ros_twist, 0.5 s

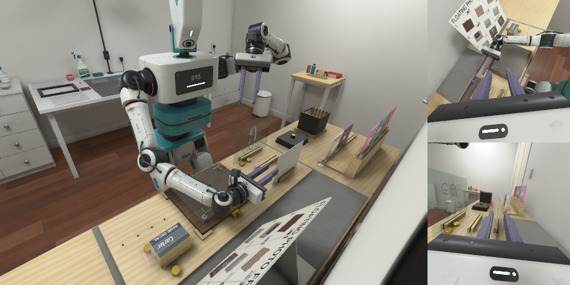R 562 31 115, 1 100 0, 100 -1 0, 29. L 405 37 348, 33 -49 -81, -83 -56 0, 40. Base. Camera 864 -563 626, -61 58 -53, 68 74 3

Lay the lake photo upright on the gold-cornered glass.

right_twist: {linear: {x: 0.004, y: 0.055, z: -0.004}, angular: {x: 0.00, y: 0.00, z: -0.02}}
right_gripper: {position: 0.029}
left_twist: {linear: {x: 0.000, y: 0.000, z: 0.000}, angular: {x: 0.00, y: 0.00, z: 0.00}}
left_gripper: {position: 0.040}
cmd_vel: {linear: {x: 0.000, y: 0.000}, angular: {z: 0.000}}
